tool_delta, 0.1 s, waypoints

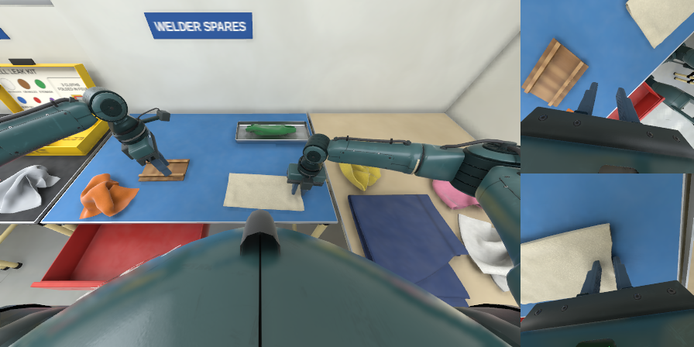R 136 523 335, -6 100 1, 100 6 -7, 23. L -288 400 342, 17 98 1, 49 -8 -87, 34. Base. Head 0 52. Camera 1336, 0 78 62, 100 0 0

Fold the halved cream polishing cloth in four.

R500494502501500500492 L500500501 B500500501
